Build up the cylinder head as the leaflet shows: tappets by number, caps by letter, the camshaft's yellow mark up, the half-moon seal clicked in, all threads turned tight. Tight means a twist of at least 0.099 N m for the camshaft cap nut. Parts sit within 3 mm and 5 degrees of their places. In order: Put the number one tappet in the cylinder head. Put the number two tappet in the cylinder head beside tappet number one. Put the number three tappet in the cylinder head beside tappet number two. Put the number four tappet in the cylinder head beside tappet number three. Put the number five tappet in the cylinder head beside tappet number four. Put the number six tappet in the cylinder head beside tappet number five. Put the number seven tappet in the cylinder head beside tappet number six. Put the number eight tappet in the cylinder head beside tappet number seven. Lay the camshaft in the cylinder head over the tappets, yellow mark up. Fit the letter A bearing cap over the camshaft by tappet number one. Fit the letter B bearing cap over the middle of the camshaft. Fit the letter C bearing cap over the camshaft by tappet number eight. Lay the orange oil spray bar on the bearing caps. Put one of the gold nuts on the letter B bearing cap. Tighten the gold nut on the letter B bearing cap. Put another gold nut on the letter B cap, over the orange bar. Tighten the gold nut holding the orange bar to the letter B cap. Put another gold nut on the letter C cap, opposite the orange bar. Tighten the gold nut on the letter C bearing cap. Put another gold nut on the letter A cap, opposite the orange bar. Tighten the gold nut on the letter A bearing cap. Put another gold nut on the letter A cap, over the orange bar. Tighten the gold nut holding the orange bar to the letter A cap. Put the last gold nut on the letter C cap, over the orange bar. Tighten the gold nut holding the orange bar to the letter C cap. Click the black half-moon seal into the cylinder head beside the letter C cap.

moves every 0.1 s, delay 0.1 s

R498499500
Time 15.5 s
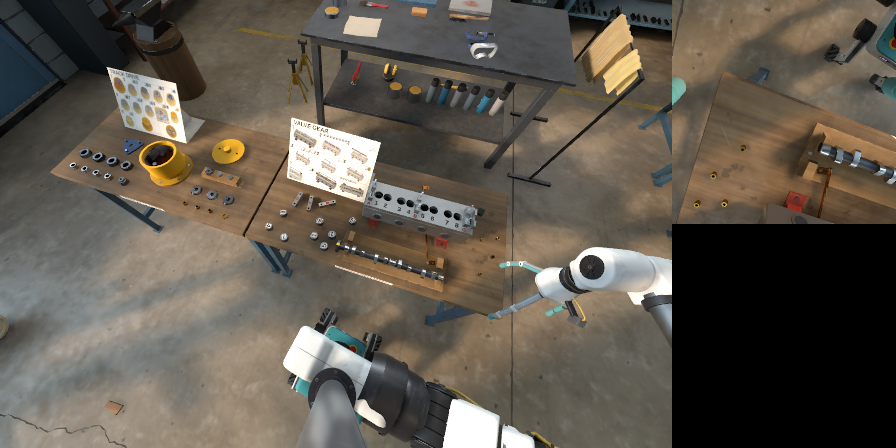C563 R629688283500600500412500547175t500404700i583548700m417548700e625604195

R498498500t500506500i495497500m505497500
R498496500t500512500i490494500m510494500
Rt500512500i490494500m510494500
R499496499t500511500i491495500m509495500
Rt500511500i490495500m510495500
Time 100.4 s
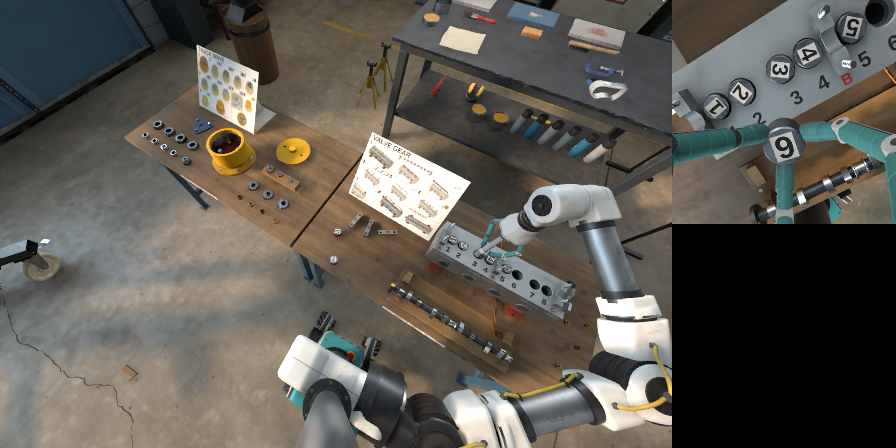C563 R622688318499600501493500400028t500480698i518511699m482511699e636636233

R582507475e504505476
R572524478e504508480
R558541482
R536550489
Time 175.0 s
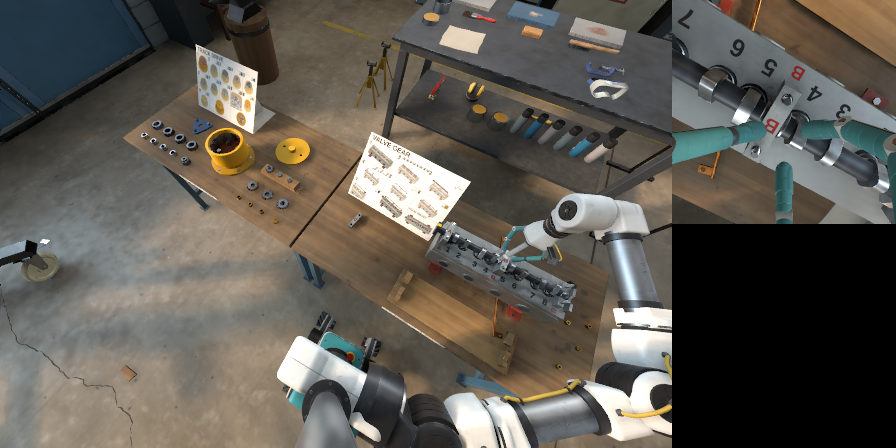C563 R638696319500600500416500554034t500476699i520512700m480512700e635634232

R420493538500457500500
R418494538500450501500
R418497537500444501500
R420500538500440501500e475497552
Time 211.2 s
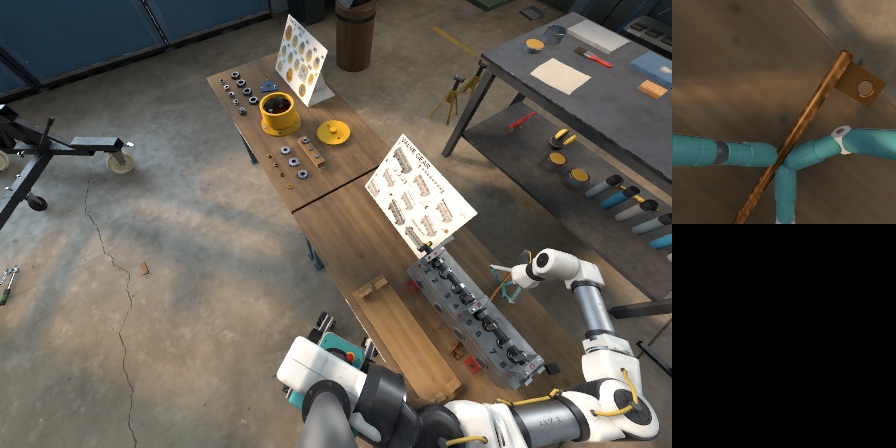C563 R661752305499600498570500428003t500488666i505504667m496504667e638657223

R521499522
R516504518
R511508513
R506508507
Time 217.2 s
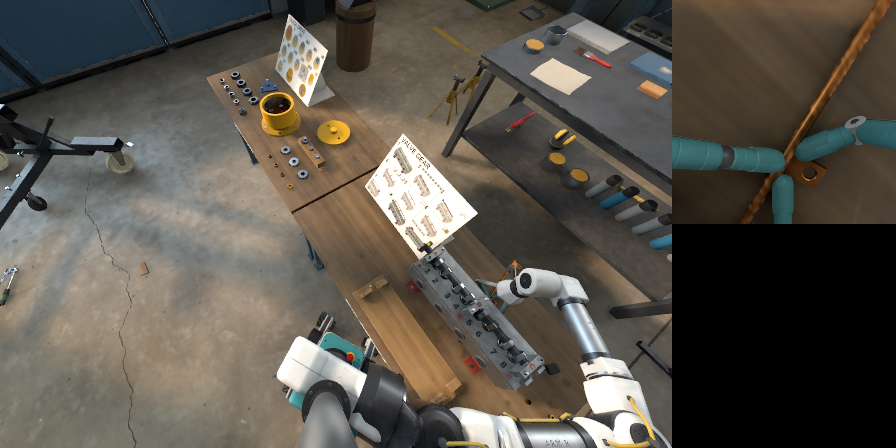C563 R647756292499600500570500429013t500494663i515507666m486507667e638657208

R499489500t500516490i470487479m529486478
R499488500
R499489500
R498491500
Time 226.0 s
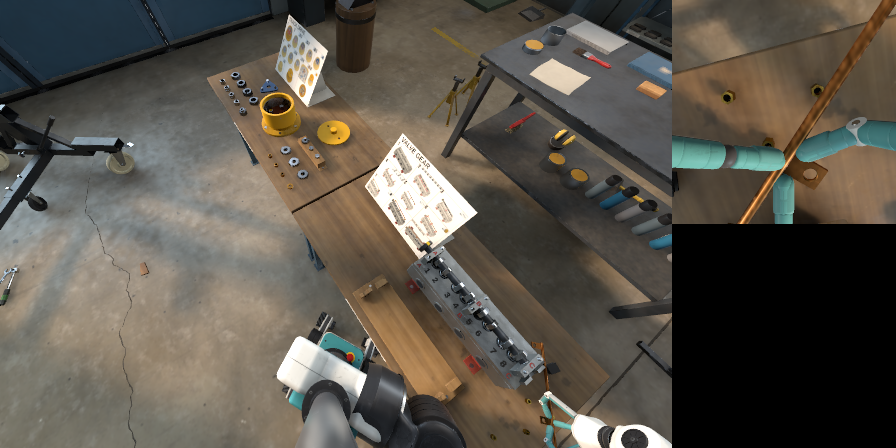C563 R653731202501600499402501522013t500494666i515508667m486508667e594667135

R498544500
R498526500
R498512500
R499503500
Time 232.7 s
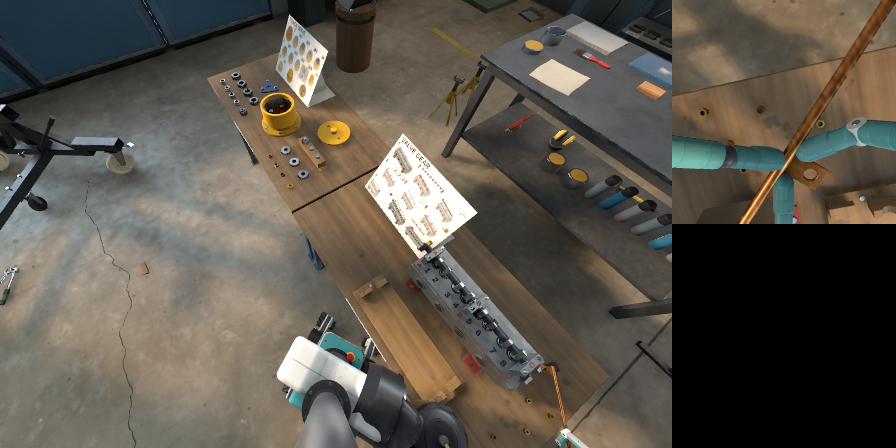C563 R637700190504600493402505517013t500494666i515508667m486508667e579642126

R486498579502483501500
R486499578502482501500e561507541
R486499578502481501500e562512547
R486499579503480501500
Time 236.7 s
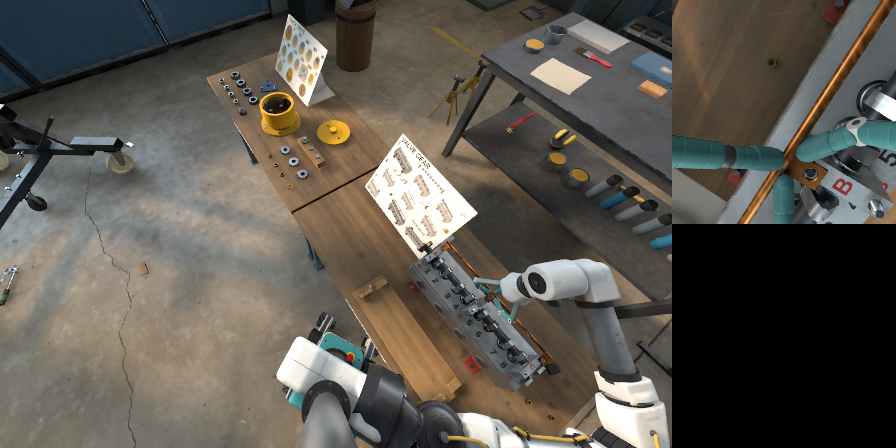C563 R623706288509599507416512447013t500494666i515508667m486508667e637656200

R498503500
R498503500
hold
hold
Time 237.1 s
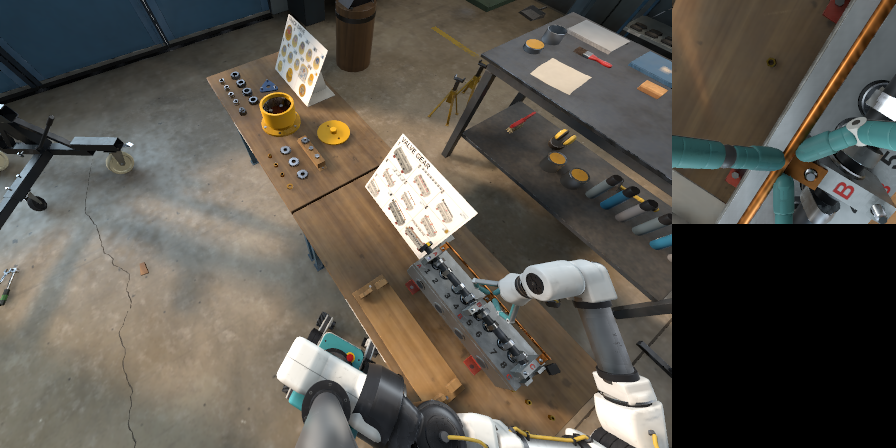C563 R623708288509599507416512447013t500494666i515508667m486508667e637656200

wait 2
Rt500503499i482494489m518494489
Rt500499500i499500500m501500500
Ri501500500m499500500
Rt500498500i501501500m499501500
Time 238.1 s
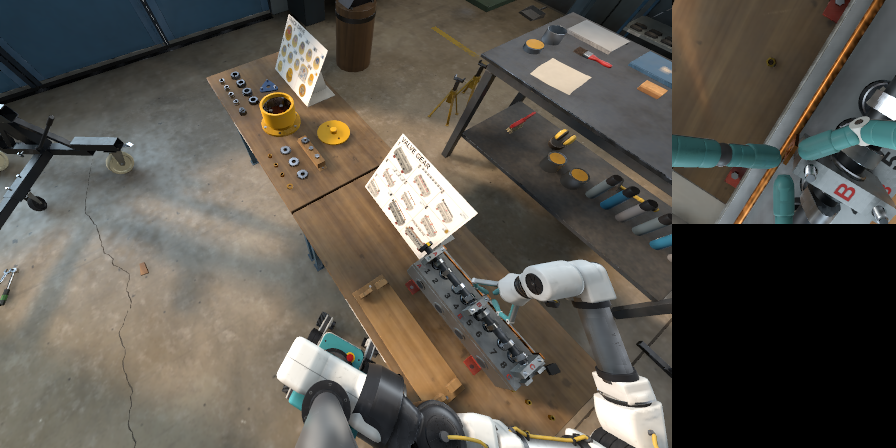C563 R623708288509599507416512447020t500489666i517509667m484509668e637656200

Ri502501500m498501500
Ri498499500
hold
hold
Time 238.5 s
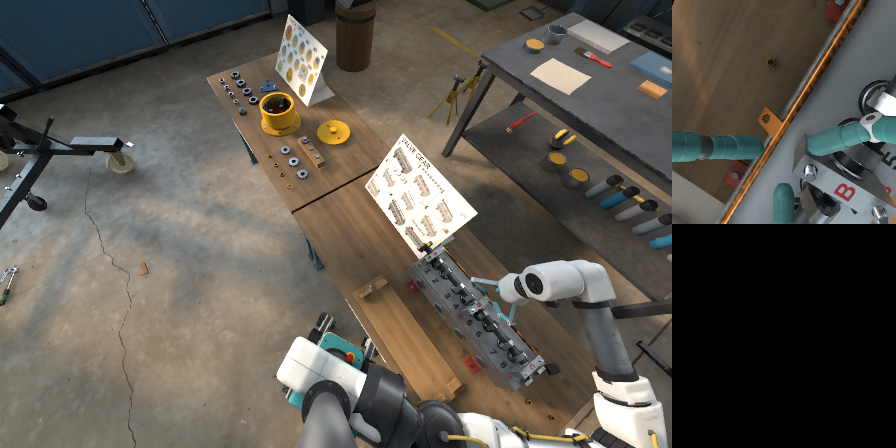C563 R623708288509599507416512447036t500477667i522513667m479512668e637656200

hold
hold
R498499499
R496499498
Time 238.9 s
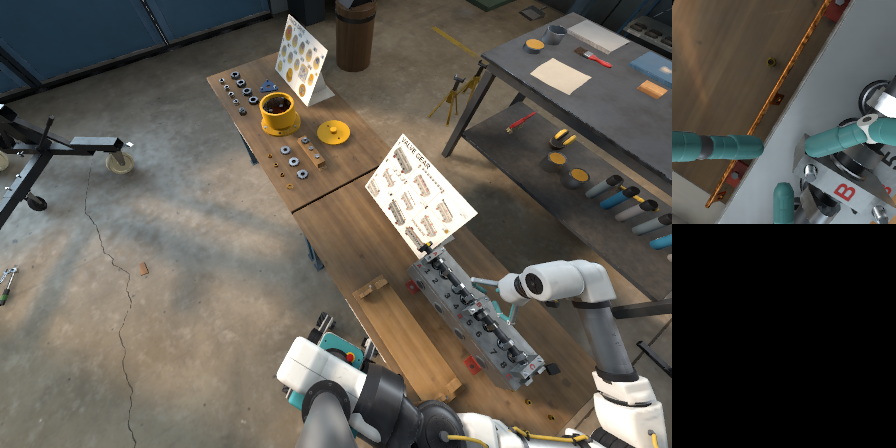C563 R623708288509599507416512447034t500477667i521512667m479512668e637656200

R496498497
R496495498
R497489499
R498482499
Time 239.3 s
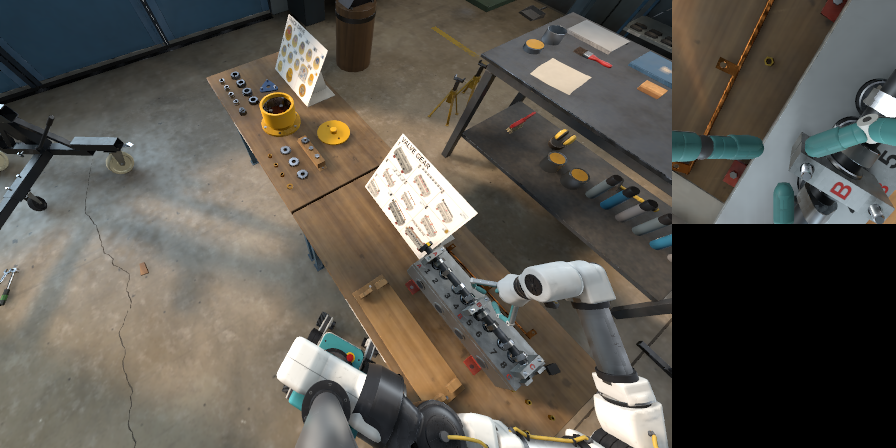C563 R622708287509599507416512447034t500477667i521512667m479512668e637656199

R498477500
R499473499
R498476500
hold
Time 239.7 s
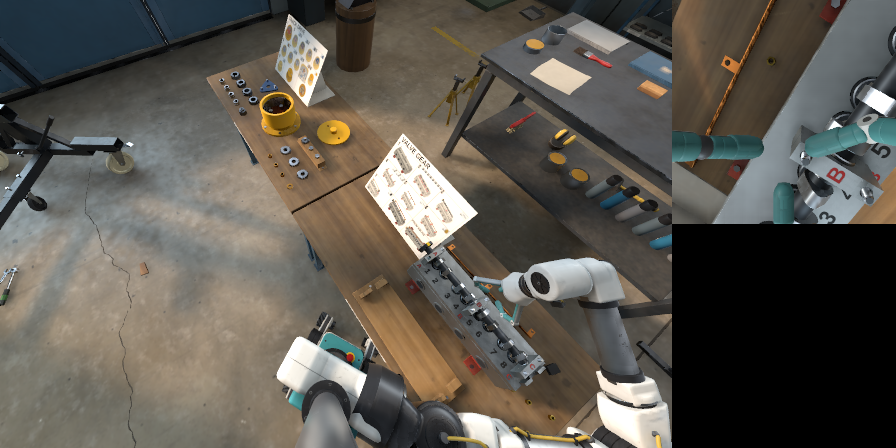C563 R622702287509599508416512447034t500477667i521512667m479512668e638655201

R498492500
hold
hold
hold
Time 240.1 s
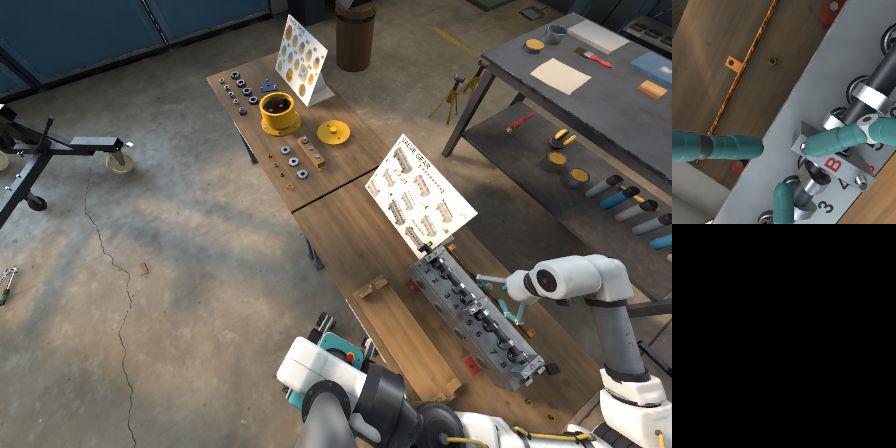C563 R622698287509599507416511447034t500477667i521512667m479512668e638654202

R513499497t500497500i502501500m498501500
R528501495
R544516493499500501500t500497500
R550535492498500502500i501501500
R549558493497499503500
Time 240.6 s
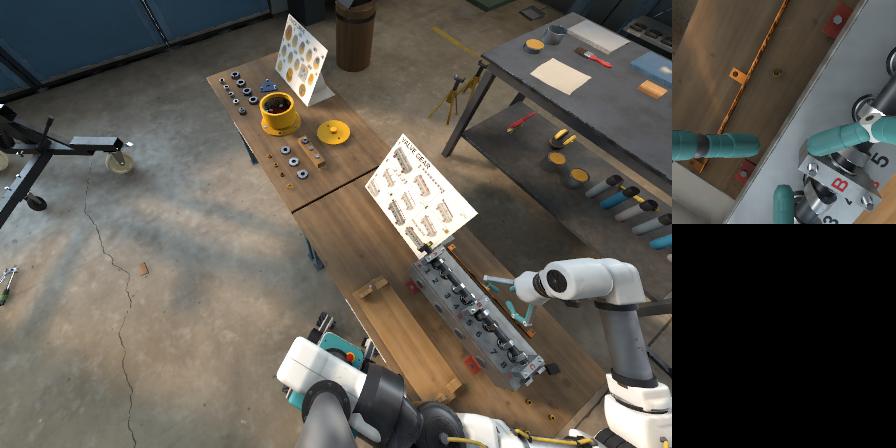C563 R629699286509599507416511447039t500474667i522513667m477513668e638655199

R543573494497499503500
R536582495497499504500
R531584496497499504500e499512499
R526581496497499503500e499515502
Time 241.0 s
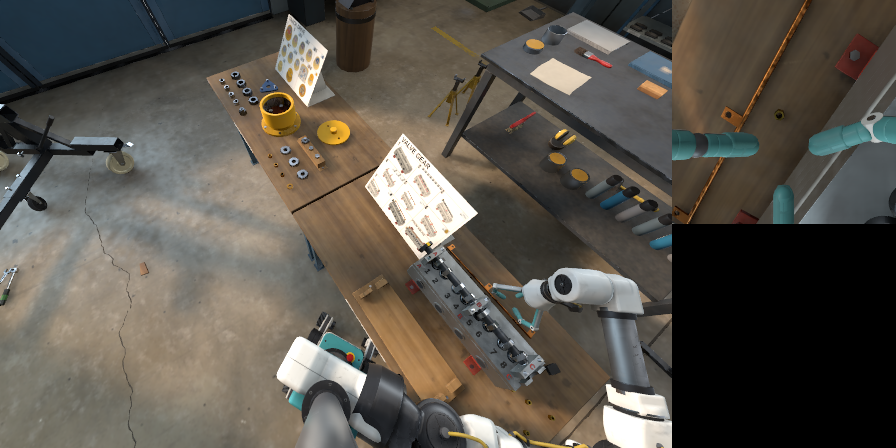C563 R644721284504600503416505446040t500473667i523513667m477513668e636658194

R521574496498499502500e500513507
R513559497e500514507
R507544498
R502524499
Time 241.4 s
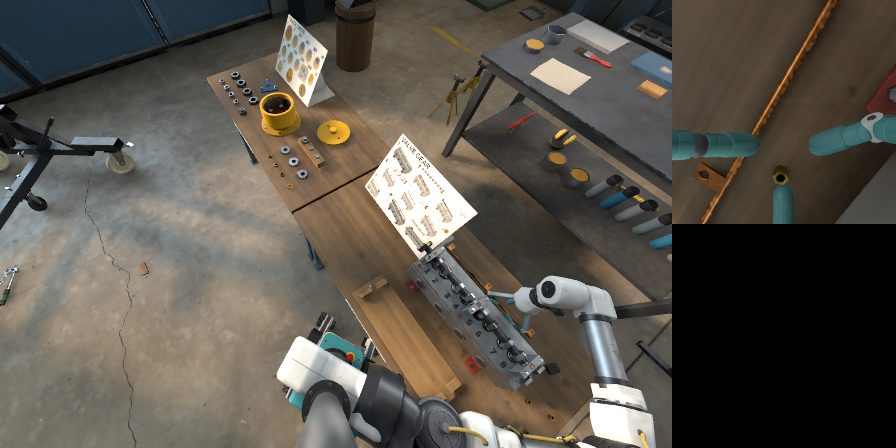C563 R651744283500600500416500445040t500473667i523513667m477513668e636663196

R499511499
hold
hold
hold
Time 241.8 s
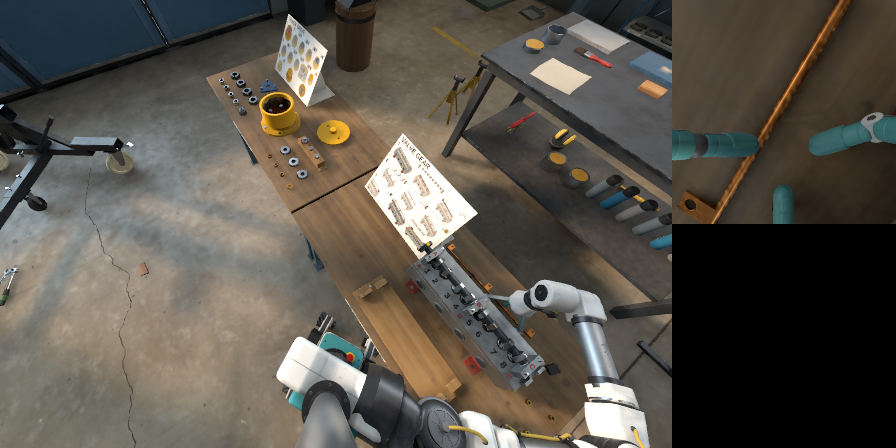C563 R652752282500600500416500445040t500473667i523513667m477513668e636664196

hold
hold
R499499500
hold
R499500500
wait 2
R499500500
hold
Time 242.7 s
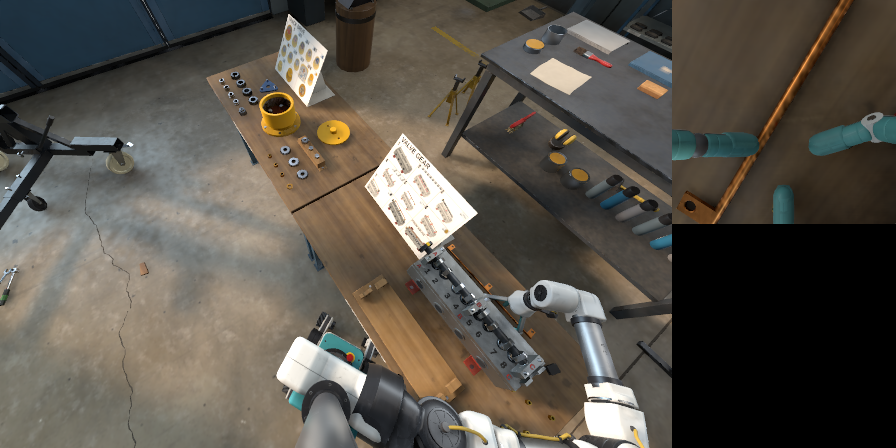C563 R652753282500600500416501445040t500473667i523513667m477513668e636664196

hold
R498500500
hold
hold
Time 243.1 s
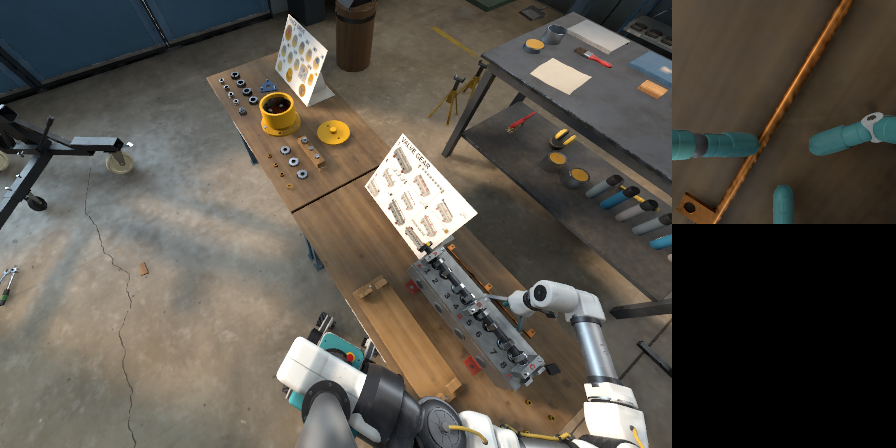C563 R652753283500600500416501445040t500473667i523513667m477513668e636664196

R499500499
hold
R499500499
hold
R499500500m500501500
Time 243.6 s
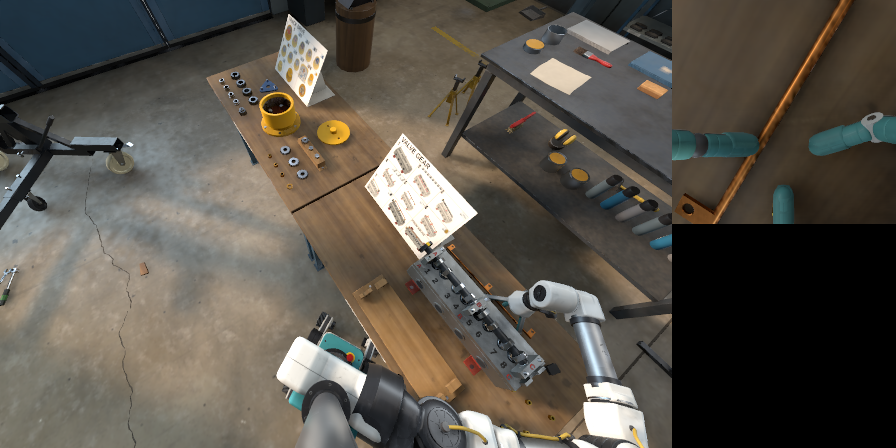C563 R652754282500600500416501445040t500473667i523513667m478513667e636665196

hold
R499501500
Rm499501501
hold
R499498500
Rm498501502
hold
R498499500
Rm498500501
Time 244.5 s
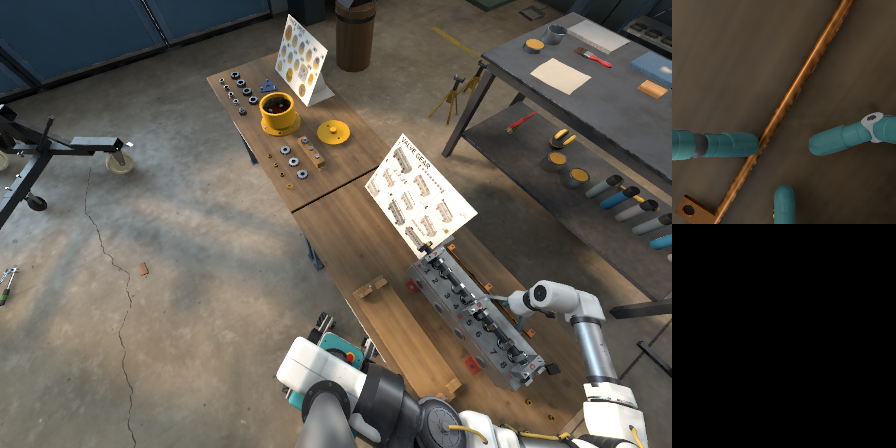C563 R652754283500600500416500445040t500473667i523513667m478514667e636665196

hold
R498499499
R497499498
R496499497
R495499497
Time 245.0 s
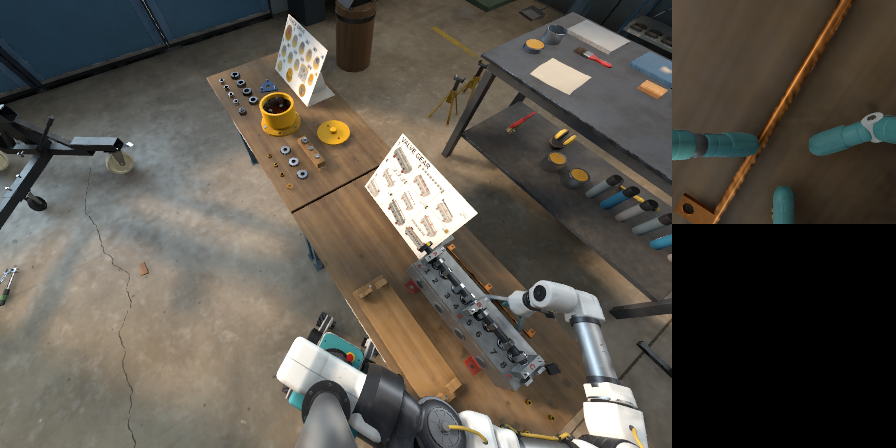C563 R652754283500600501416501445040t500473667i523513667m476513668e636665196

R495499497
R495499497m500500501
R495499497
R495499497
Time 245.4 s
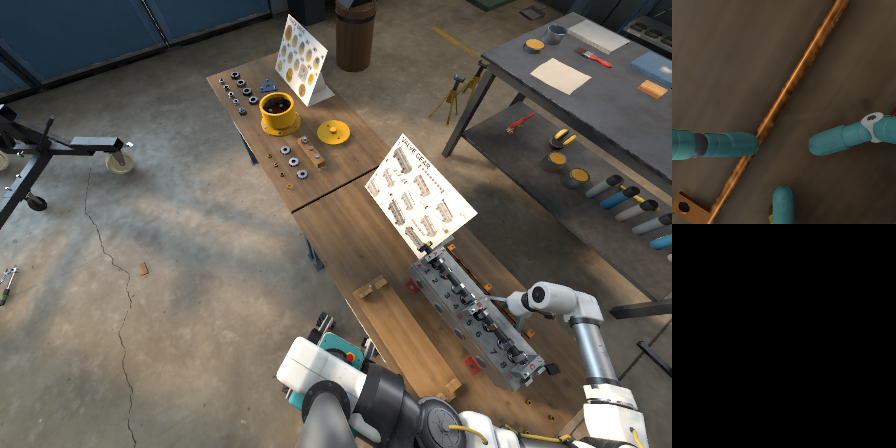C563 R651754282500600500416501445041t500473667i523513667m476513668e636664195

R495499497m501501500
R495500497
R495500497
R495500497t500501501m500499499
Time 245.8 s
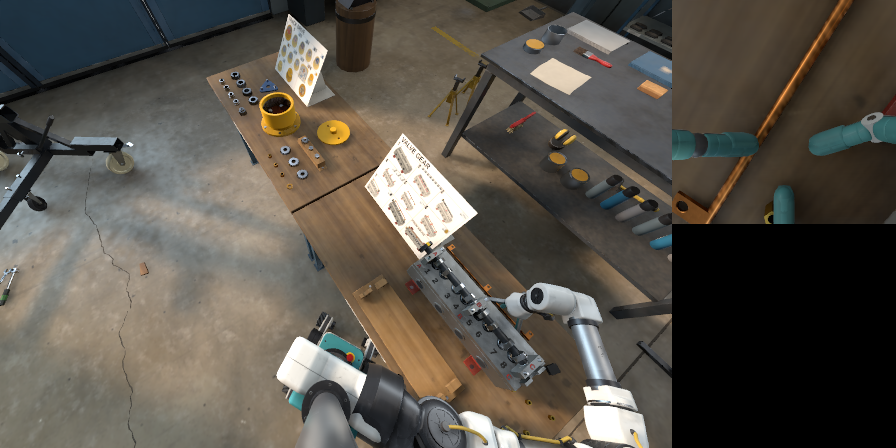C563 R650754281501600500416501445041t500473667i523513667m477514668e636664194

R495498497m500499499
R495496498
R496488498
R498472499
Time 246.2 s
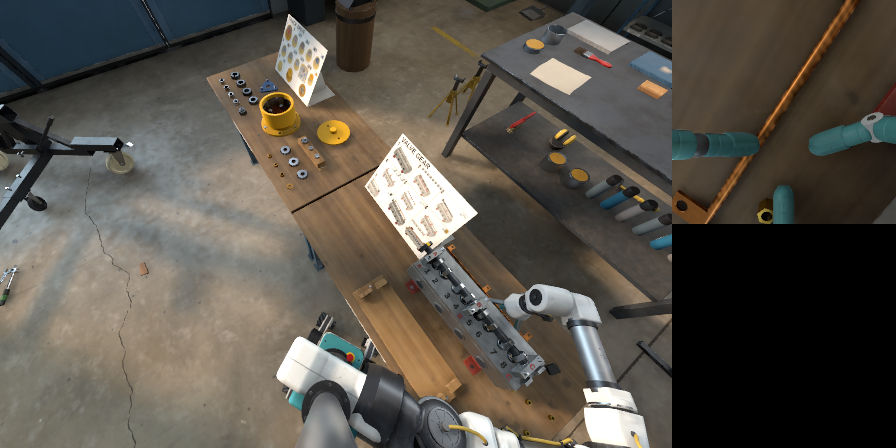C563 R649754280501600500416501445040t500474668i523513667m477513667e636664193

R499463500
R499470500t500500499
hold
R499494500
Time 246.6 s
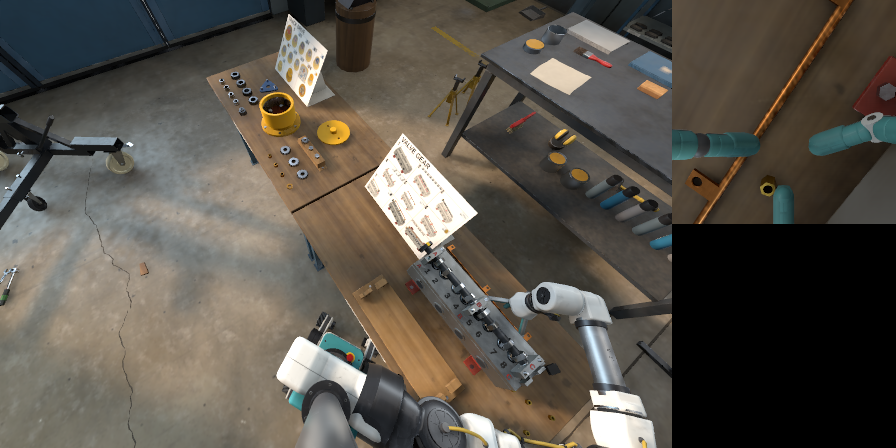C563 R648745280501600501416501445040t500474668i523513667m477513667e636662192

hold
hold
R498486502
R496476507
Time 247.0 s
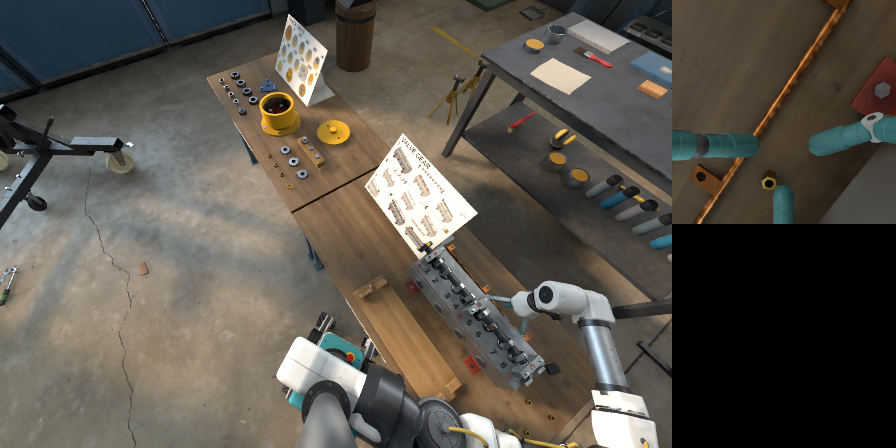C563 R648744280501600500416501445040t500474667i523513667m477513667e635661192

R492474525500501500500
R486483543499502500500
R482501561499504500500
R480516569499504500500
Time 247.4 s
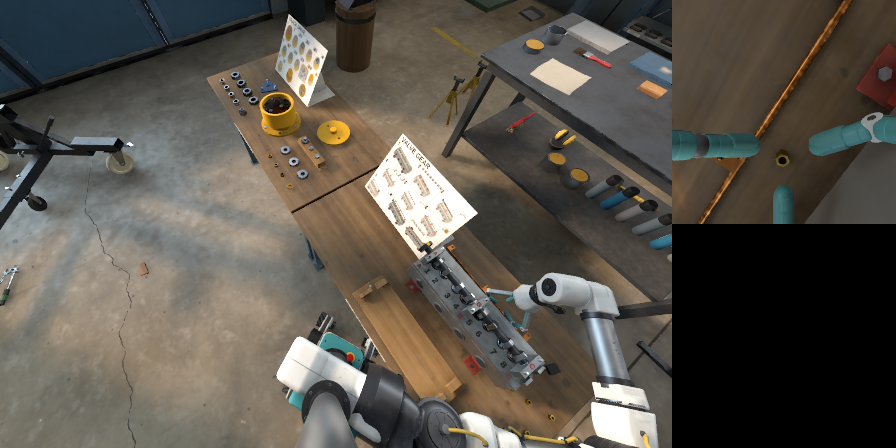C563 R647738287500600500416500446040t500474667i523513667m477513667e637662198

R480527565500504500500
R483531555500503500500
R488530536
R493527519e496510519
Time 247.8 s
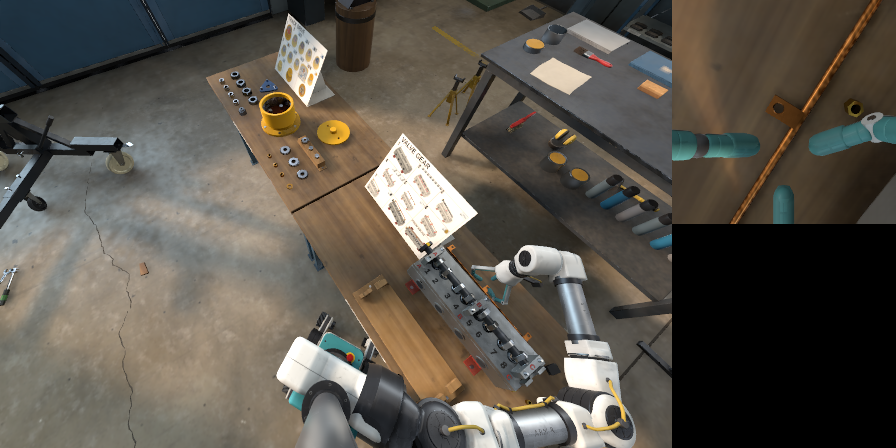C563 R641744307499600499414499450040t500474667i523513667m477513667e637669219

R497518506
hold
hold
hold
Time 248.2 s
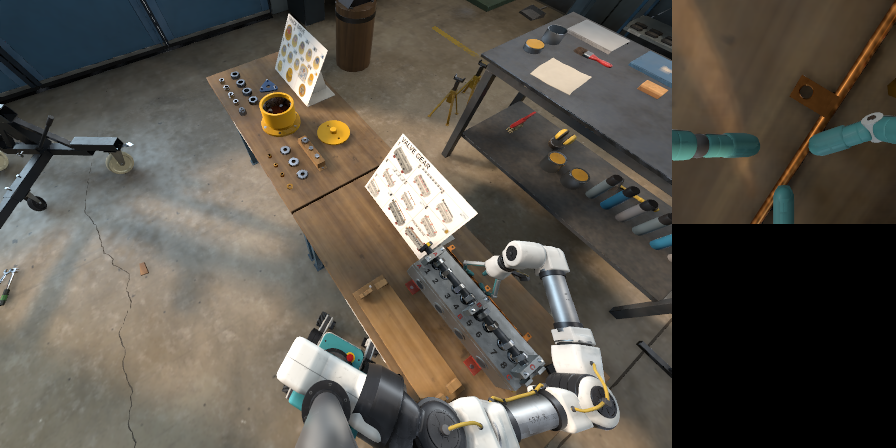C563 R640752312500600499413499450040t500474667i523513667m477513667e636672224

hold
hold
R498501499
R498503499
R498503499
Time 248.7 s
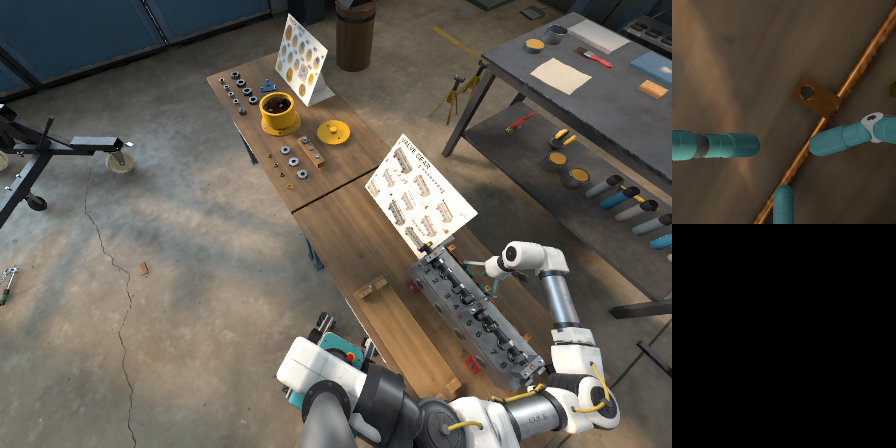C563 R640752312500600499413499450040t500474667i523513667m477513667e636672224

hold
hold
R499499500
R498501499
R498502499
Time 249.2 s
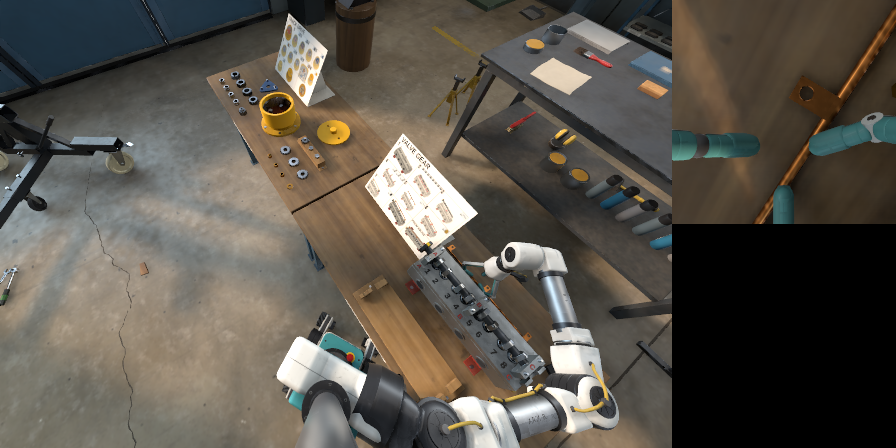C563 R640753312500600500413499450040t500474667i523513667m477513667e636672224

R497503498
R497503498
R496502498m500501501
hold
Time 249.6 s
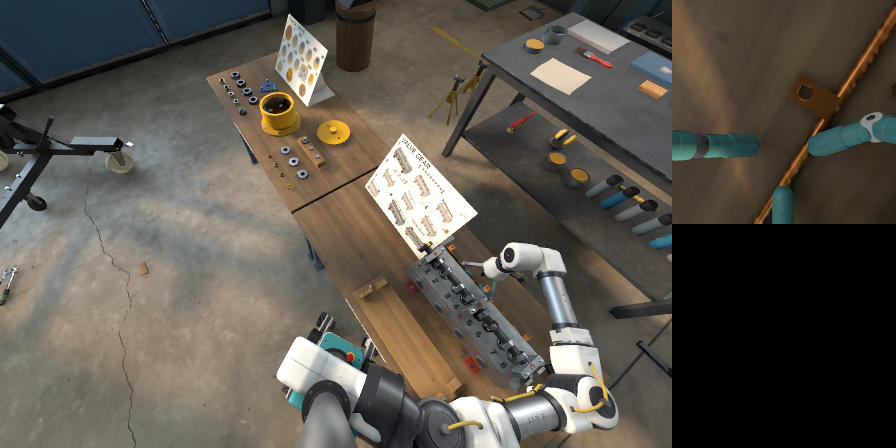C563 R640754312500600500413500450039t500474667i522513666m477512666e636673224

R497501498i501501502
Rm499502502
hold
Ri501501502
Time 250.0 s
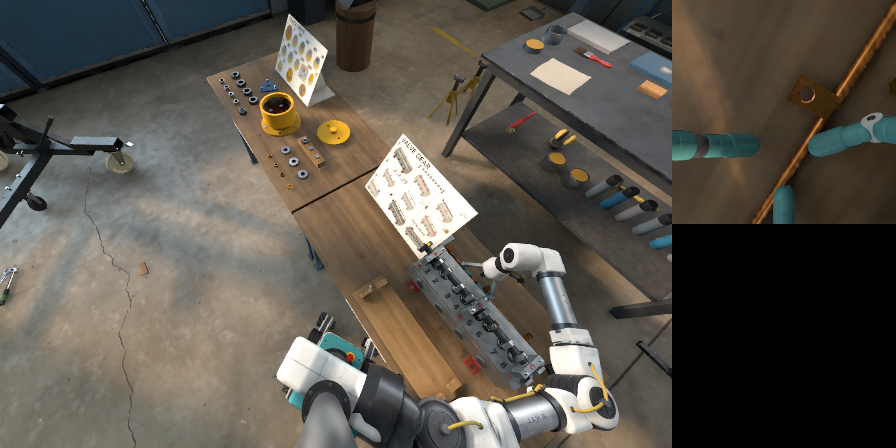C563 R639754312500600500413499450039t500474667i522513667m478513667e636673223

Rm498502502
hold
R498502499i501501503m498502503
R497501498i502501503
R496502498
R496502497
